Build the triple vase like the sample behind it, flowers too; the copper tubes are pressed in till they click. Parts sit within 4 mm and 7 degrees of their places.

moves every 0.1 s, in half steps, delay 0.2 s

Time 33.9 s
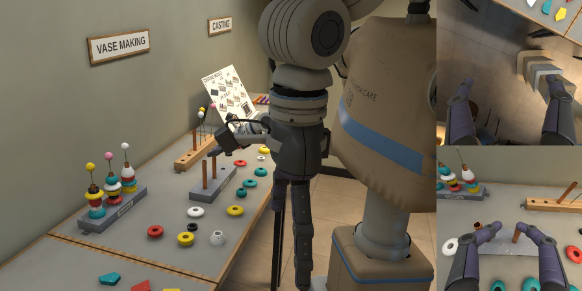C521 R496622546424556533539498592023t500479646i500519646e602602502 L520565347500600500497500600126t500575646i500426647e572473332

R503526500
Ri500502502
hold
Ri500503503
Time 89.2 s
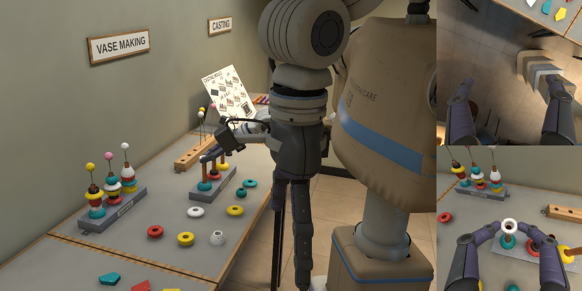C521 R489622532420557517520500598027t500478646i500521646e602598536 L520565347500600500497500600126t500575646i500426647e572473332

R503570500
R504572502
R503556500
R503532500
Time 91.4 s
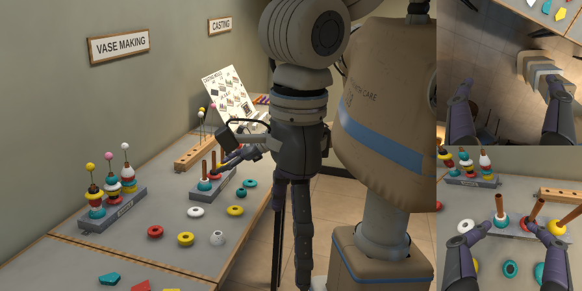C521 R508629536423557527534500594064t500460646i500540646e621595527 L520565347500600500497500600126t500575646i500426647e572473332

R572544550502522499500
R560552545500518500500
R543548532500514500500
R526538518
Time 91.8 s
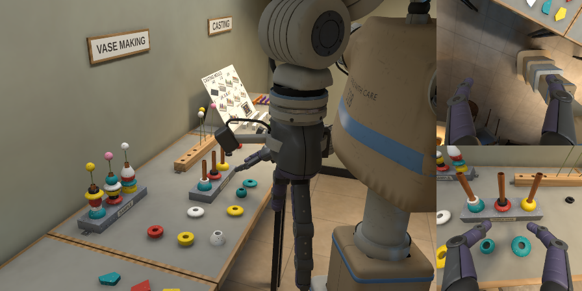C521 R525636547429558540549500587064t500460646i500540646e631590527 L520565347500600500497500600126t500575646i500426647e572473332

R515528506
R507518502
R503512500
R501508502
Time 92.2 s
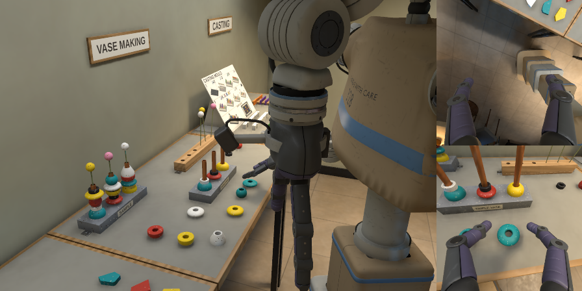C521 R529644550431558543553500585064t500460646i500540646e632589527 L520565347500600500497500600126t500575646i500426647e572473332

hold
hold
hold
R502520499
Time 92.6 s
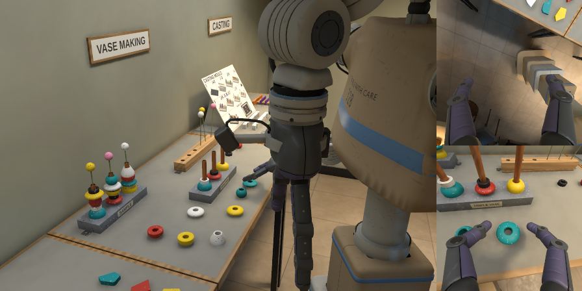C521 R529646550431558543553500585064t500460646i500540646e632590527 L520565347500600500497500600126t500575646i500426647e572473332

R500540500
R500540500
R502530499
R502514499
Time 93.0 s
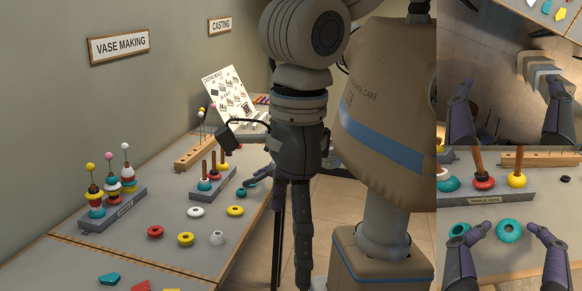C521 R529652550431558543553500585064t500460646i500540646e630591526 L520565347500600500497500600126t500575646i500426647e572473332

hold
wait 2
Rt500512500i500488500
Rt500503500i500495500
Rt500507499i500490499
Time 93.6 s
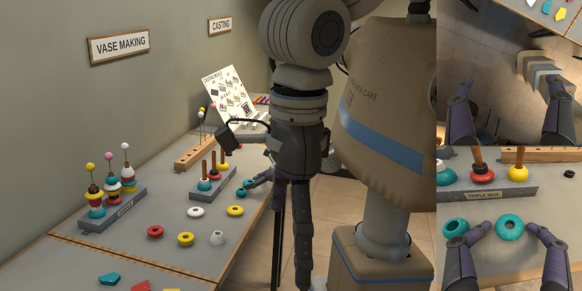C521 R529654550431558543553500585061t500461646i500539647e629592525 L520565347500600500497500600126t500575646i500426647e572473332

Rt500508498i500487497
Ri500488498
Rt500509499i500489498
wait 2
R501486502
R498462504
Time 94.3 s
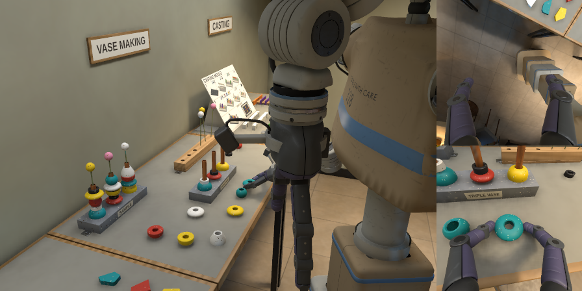C521 R529654550431558543553500585048t500467646i500532646e629592525 L520565347500600500497500600126t500575646i500426647e572473332

R492432509e509492515
R481410515501502502500e502494519
R470398523
R462402529
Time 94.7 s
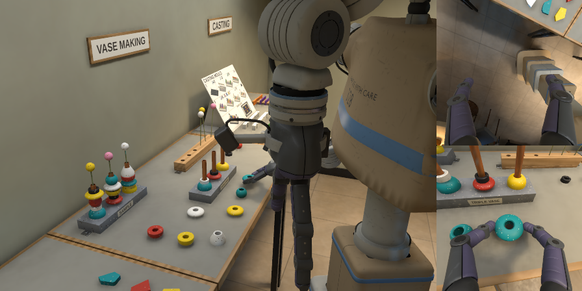C521 R528645551431558543553500585048t500467646i500532646e631590528 L520565347500600500497500600126t500575646i500426647e572473332

R454408536500502500500
R449412542500504500500
R444422546
R441438551501502502500
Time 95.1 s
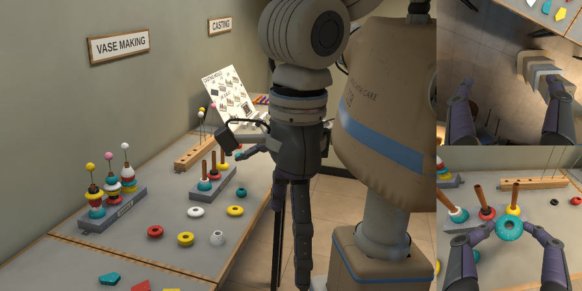C521 R519625557431558544554500584048t500467646i500532646e623592533 L520565347500600500497500600126t500575646i500426647e572473332

R446462547
R460492536498502501500
R476510524
R489516511
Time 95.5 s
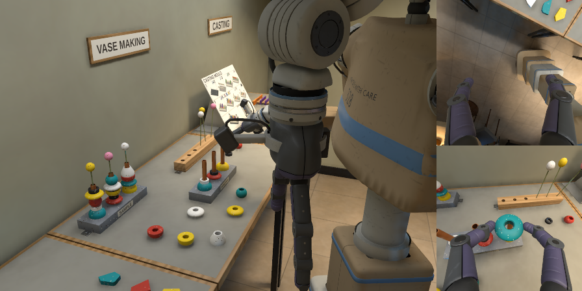C521 R508615567432557546555499583048t500467646i500532646e613591545 L520565347500600500497500600126t500575646i500426647e572473332

R497514502
R502510499
R502506499
hold
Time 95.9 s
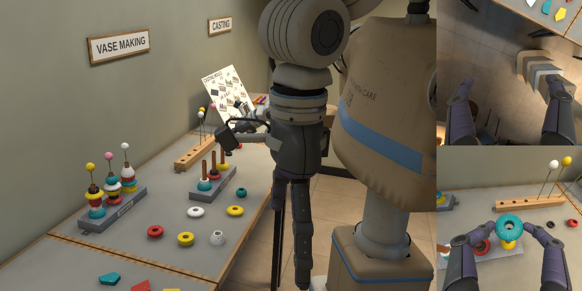C521 R505618570432557546556500583048t500467646i500532646e612591546 L520565347500600500497500600126t500575646i500426647e572473332

hold
hold
R503502500e499498506
R504508502
R504512502503500500500
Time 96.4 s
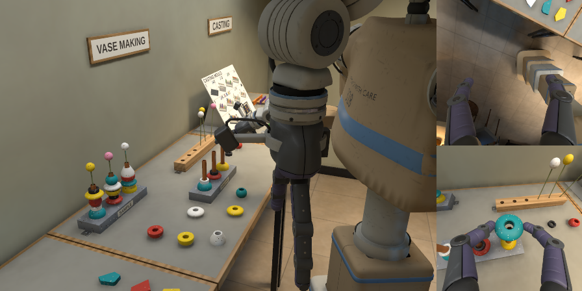C521 R505619570432557545556500583048t500467646i500532646e612591546 L520565347500600500497500600126t500575646i500426647e572473332

R503520500
R502536499
R502556499
R503570500
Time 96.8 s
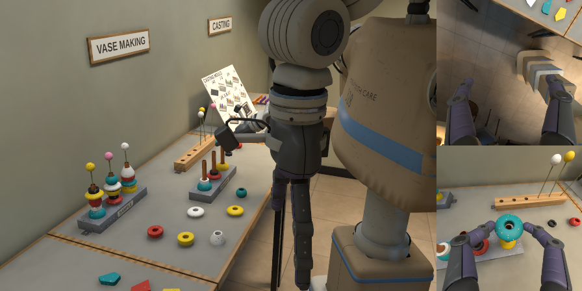C521 R505623570432557546556499583048t500467646i500532646e612592544 L520565347500600500497500600126t500575646i500426647e572473332

R503572500e495508486
R503556500
R502532499
R503514498
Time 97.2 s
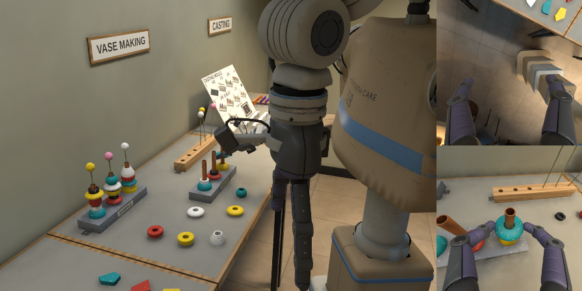C521 R505638570432557546556499583048t500467646i500532646e611594541 L520565347500600500497500600126t500575646i500426647e572473332

hold
hold
hold
R500498500t500506499i500492499
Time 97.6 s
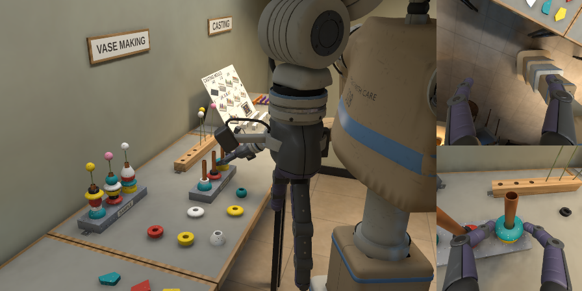C521 R505641570432557546556499583048t500467646i500532646e611595540 L520565347500600500497500600126t500575646i500426647e572473332

R501500502t500502500i500497500
R501496502t500499500i500501500
R503492500t500497500i500503500
R501482502t500495500i500505500
R500468503t500494500i500506500
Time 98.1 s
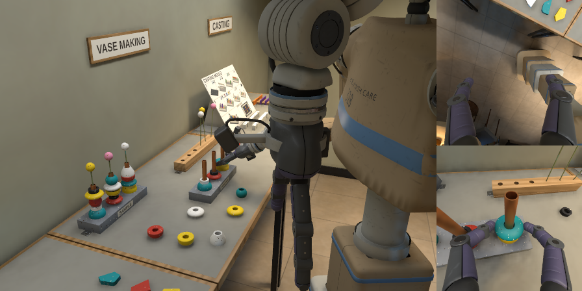C521 R505641570432557546556499583051t500466646i500533647e611595541 L520565347500600500497500600126t500575646i500426647e572473332

R494444512500504500500t500496500i500504500
R488422524500506500500e485490527
R488410540500510500500e479488534
R492404555500516500500e473490534
